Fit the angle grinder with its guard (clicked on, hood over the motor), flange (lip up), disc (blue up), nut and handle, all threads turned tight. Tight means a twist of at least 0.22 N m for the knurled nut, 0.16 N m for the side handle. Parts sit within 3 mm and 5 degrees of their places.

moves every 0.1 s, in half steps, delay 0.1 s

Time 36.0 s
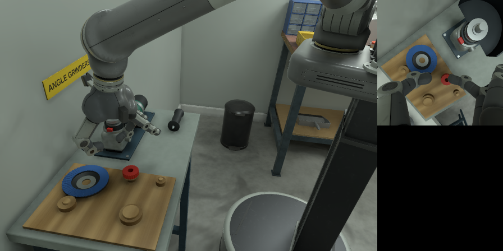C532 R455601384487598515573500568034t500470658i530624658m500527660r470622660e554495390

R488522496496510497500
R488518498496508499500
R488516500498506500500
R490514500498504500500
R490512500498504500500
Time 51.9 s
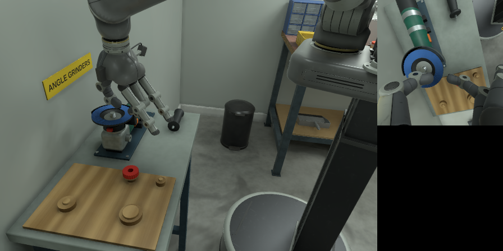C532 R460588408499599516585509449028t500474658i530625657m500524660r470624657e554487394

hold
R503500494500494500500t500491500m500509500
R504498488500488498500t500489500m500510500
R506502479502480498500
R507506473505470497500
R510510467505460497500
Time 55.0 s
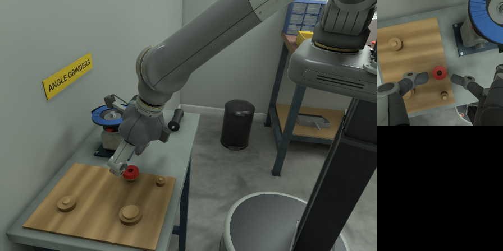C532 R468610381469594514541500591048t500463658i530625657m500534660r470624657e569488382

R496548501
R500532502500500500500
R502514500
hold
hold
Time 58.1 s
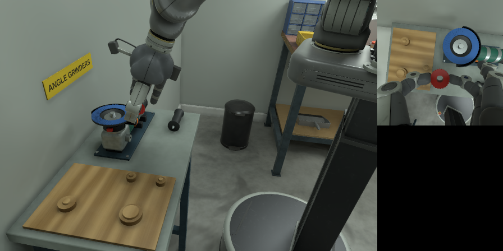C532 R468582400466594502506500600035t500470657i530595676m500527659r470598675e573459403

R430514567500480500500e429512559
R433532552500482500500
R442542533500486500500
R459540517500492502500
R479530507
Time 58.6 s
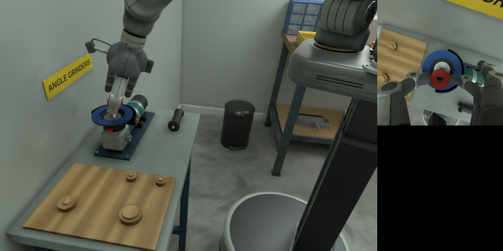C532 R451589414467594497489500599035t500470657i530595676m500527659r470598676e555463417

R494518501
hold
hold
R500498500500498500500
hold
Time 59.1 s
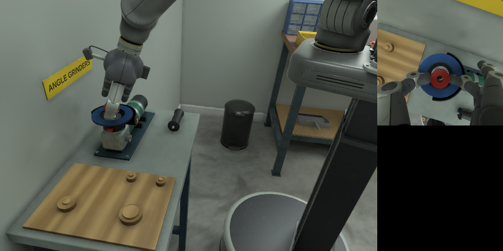C532 R449592415466594496489500599035t500470657i530595676m500527659r470598676e551467418

R502500500
R502502500
R500506500
R500510502
R500510502
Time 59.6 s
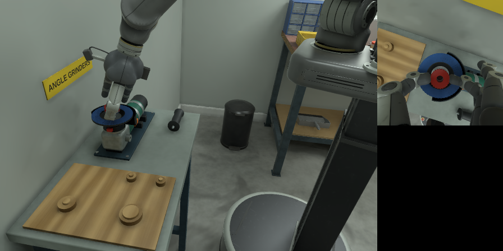C532 R449593415466594496488500599035t500470657i530595676m500527659r470598676e551467418

R500510502
R500510500
R500506500
hold
hold
R500500500500516500500
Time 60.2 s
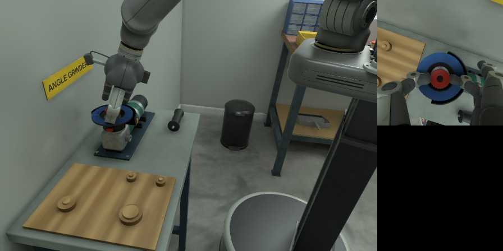C532 R449595415466594496488500599035t500470657i530595676m500527659r470598676e549468418

R500500500500532500500
R500500500502538500500
R500500500502538500500
R500500500500538500500
R500500500500538500500
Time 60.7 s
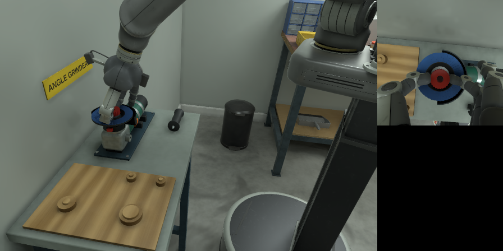C532 R449595415466594505515499599034t500470657i530595676m500527659r470598676e553472408

R500500500502538500500
R500500500502536500500
R500500500500522500500
hold
hold
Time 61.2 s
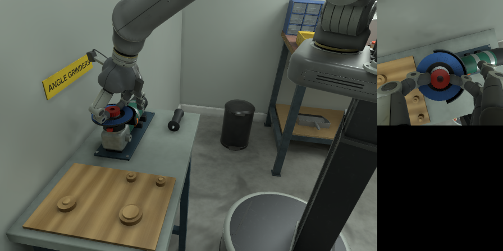C532 R449595415470594516545499589035t500470657i530595676m500528659r470598676e555480399

Rt500506498m500490497
R500498502t500502499m500496499
R500494502t500499500m500501500
R500492502t500498500m500502500
R500490500t500497500m500503500
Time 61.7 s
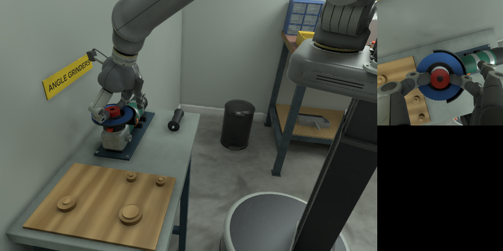C532 R449595415470594516545499589036t500469658i530595676m500528660r470598676e555479399

R498490502t500496500m500504499
R480494513502500498500t500495500i500514493m500504499r500513492
R458498519505498497500t500497500i500520489m500503500r500516490
R455502490i500520488r500516490
R470502459i500515489r500515489
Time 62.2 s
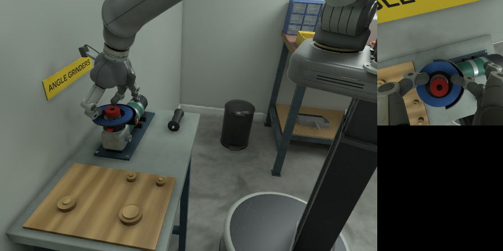C532 R443593418471594518544497590046t500464657i530610668m500534660r470610668e552482400

R506500466i500511491r500512491
R534498493r500509493
R550502494
R551502476i500502498
R539502460m500495499
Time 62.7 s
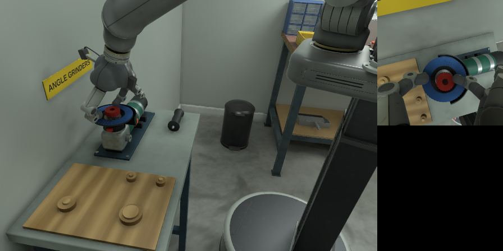C532 R447593413471594518544497590052t500464657i530623658m500539661r470624657e554482398

R525502460i500501499m500493498
R523502498m500490498
R528502539m500488497
R532500564m500495499
R528498563m500501500
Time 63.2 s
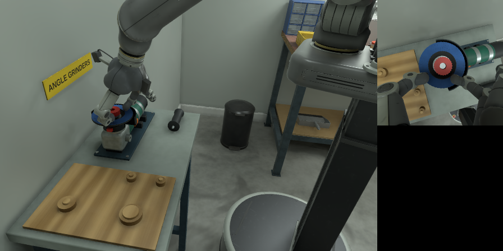C532 R456594413471594518544497590045t500464658i530624657m500532659r470624657e560478395

R499500532m500503501
R467500515
R446500519
R445500537t500504500
R463502549t500507499
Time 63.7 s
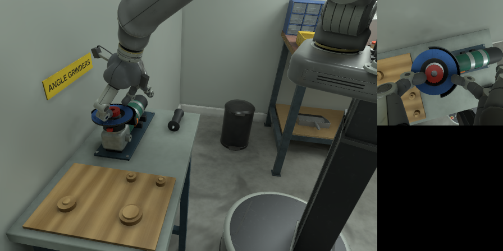C532 R451593418470594517543497590053t500458659i530624657m500534660r470624657e557477399

R478504547t500509499
R481506507t500510498
R477504456t500509498
R471500430t500504499
R474500435t500499500
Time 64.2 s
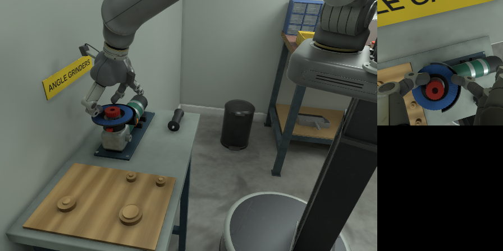C532 R444593421471594517544497590045t500466657i530624657m500534660r470624657e551482401

R503500468t500496501
R533500497
R548502494
R549502476
R539504462
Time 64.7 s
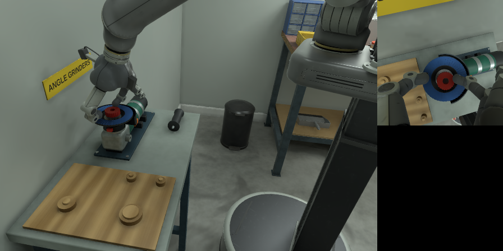C532 R447593412471594518544497590052t500464658i530624657m500539660r470624657e554482397

R527506460m500493499
R523504498m500490498
R526502541m500488498
R532500566m500495499
R528498563m500501500
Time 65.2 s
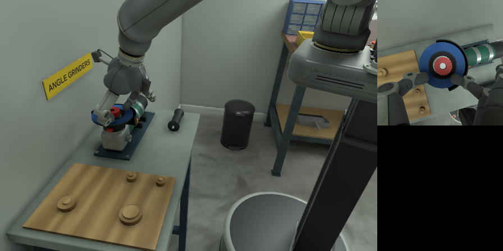C532 R455594413471594518544497590046t500463658i530624657m500532660r470624657e560478395

R501498533
R467500515
R446500519t500504500
R447500536
R464500547t500508498
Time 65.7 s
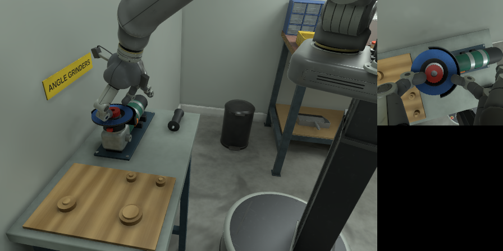C532 R451593418470594517543497590053t500458659i530624657m500534660r470624657e557477398

R478504547t500509498
R480506509t500510498
R475506457t500508498
R469502430t500503499
R474500435t500498500
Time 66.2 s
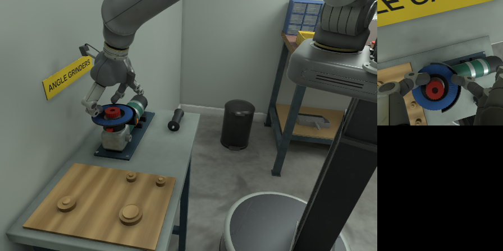C532 R443593418471594517544497590044t500467657i530624657m500534660r470624657e551482401

R503498468t500496501e506504491
R533498497e521476493
R549500496e530470489
R548504482m500499500e531478483
R530504481e520490487
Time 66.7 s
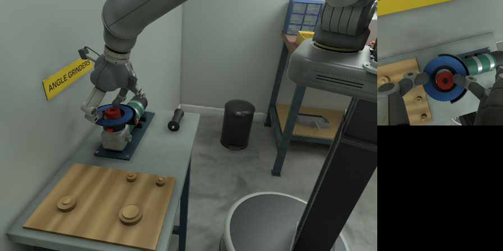C532 R446593413471594518544497590050t500464657i530624657m500537660r470624657e554482398

Rm500495499e507498495
Rm500493499
Rm500492499
R501500494m500491498
R508502477m500490498
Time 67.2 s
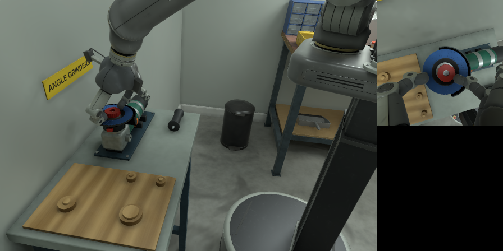C532 R450593411471594518544497590053t500463658i530624657m500540661r470624657e557481396

R516502466m500489498
R523502494m500487497
R526502537m500486496
R530500566m500493498
R528496565m500503501
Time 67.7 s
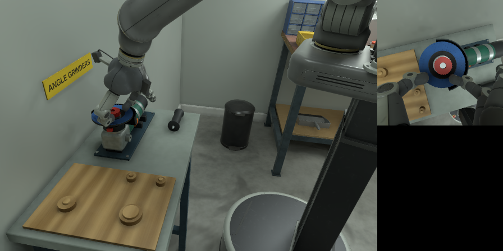C532 R456594413471594518544497590042t500463658i530624657m500528658r470624657e560478395

R499498532m500506502
R465502512
R446500519t500504500
R447500536m500502500
R466500547500504500500t500508499
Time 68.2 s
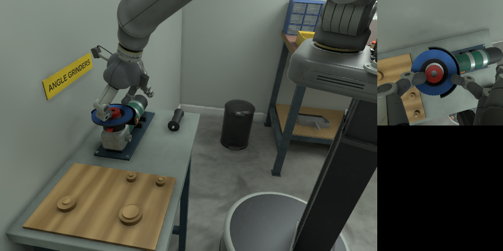C532 R451593418470594517543497590052t500458659i530624657m500533660r470624657e557477399

R478504545t500509498
R481506505t500510497
R475504455t500507498
R469500430t500501500
R474500435t500498501
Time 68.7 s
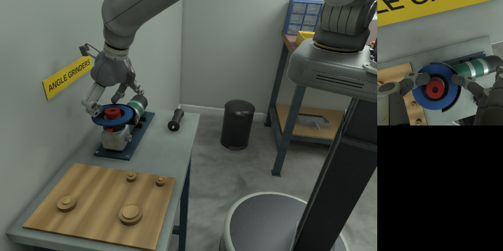C532 R443593418471594517545497589045t500467657i530624657m500535660r470624657e551482401

R503500468t500496501
R533500499
R547502498
R548502480
R536502463m500496499
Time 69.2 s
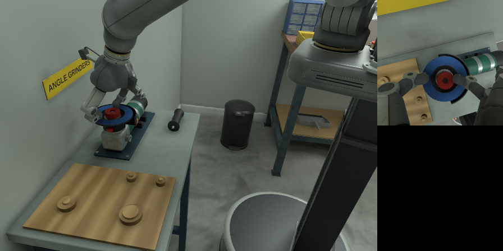C532 R447593412471594518544497590052t500464658i530624657m500538661r470624657e554482397

R527502462m500494499
R527502496m500490498
R528500539m500488498
R532498566m500495499
R526498563m500501500
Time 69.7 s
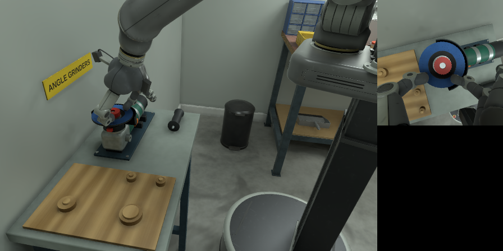C532 R456593413470594518544497590046t500463658i530624657m500532660r470624657e560478395

R499500532
R468502507
R454504507
R454506519t500499502
R464506533t500498503
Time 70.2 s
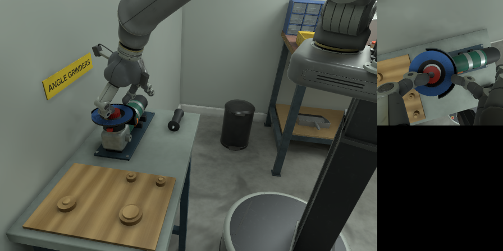C532 R451593420470594517544497590046t500465656i530624657m500534660r470624657e557477399

R474506534
R474506500t500498503
R468506460t500498503
R466504436t500499501
R476500437
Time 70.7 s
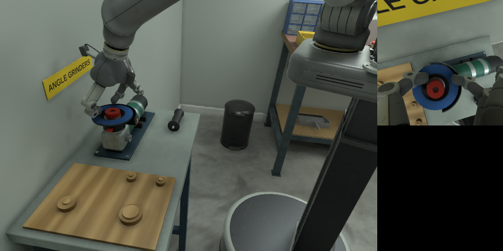C532 R443593418471594517544497590048t500462659i530624657m500534660r470624657e551482401

R505498468t500501499
R533498497
R545500495e528470492
R548500478
R539500462
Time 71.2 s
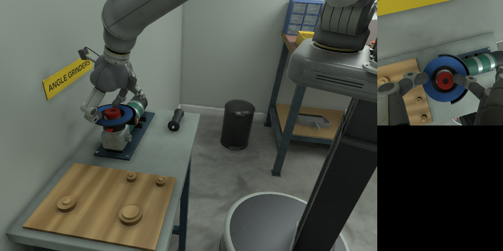C532 R447593412471594518544497590052t500463658i530624657m500538661r470624657e554482398

R527502462m500495499
R525502496m500491498
R524500536498502498500m500488497
R510498540492510488500m500494499
R490498523485518481500m500500499
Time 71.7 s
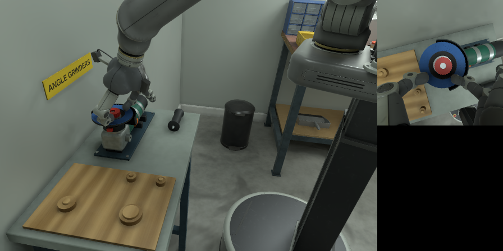C532 R455593412473595517546497589046t500463658i530624657m500533660r470624657e559478395

R480502509482520477500m500502500
R481502507480522474500
R482500511480522476500
R482502511481520479500
R489504504486512486500m500501501
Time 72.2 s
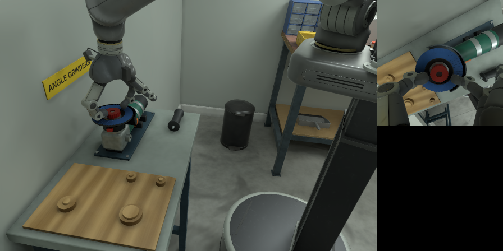C532 R451594415495600504563500578047t500463658i530624657m500534659r470624657e545482408

R496508501
hold
hold
hold
hold
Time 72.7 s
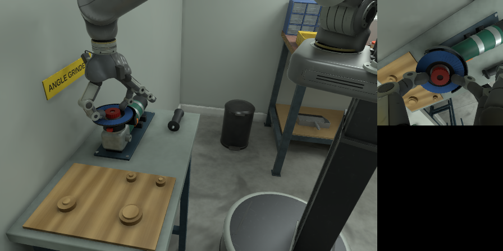C532 R450595415500600500565500576048t500463658i530624657m500535660r470624657e540485413

Rt500504500m500496500
R502500500t500511500m500488500
Rt500511500m500488500
R500502500t500513500m500488500
Rt500502498i500499501m500495497
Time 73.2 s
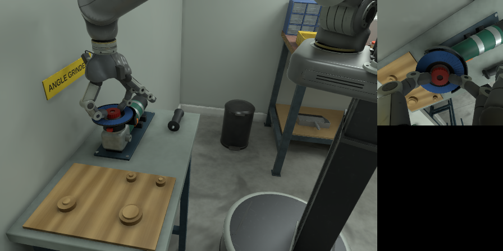C532 R450595415500600500565501576036t500469658i530624657m500528661r470624657e540485413

Rt500507496i500495505m500486492r500497503
Rt500512492i500493506m500477486r500493506
Rt500514493i500493506m500476487r500491508
Rt500515494i500492506m500475488r500492507
Ri500492506r500491506
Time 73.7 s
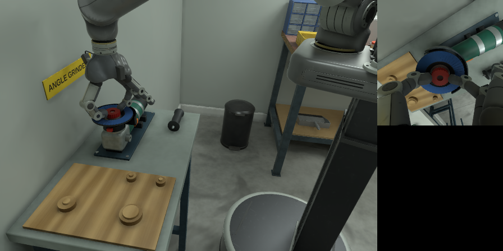C532 R450595415500600499565501576034t500470657i530618663m500527660r470617663e540485413

Ri500492506r500493505
Ri500492505m500476488r500493504
R500502500500504498500t500515493i500492505r500492505
R500502500500516498500
R500502500502532500500i500493504r500494503
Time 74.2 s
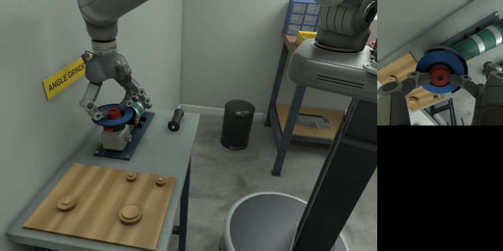C532 R450595415500600499567501574034t500471658i530606671m500527660r470605672e540485413

R500502500502548500500
R500502500500560498500r500497502
R500502500500562498500i500497501r500496502
R500502500500560500500
R503502496500556500500i500497501r500499500
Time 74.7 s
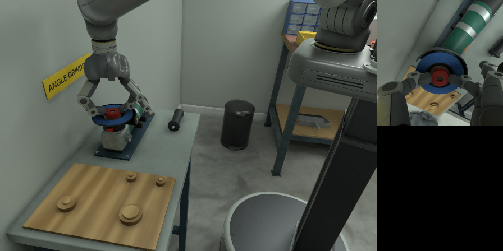C532 R449595415500600499592500540034t500471658i530599675m500528660r470600675e540487412

R503502496502548498500i500496501r500499500
R500504498500528498500m500477489r500498500
hold
R501504496500504500500
hold
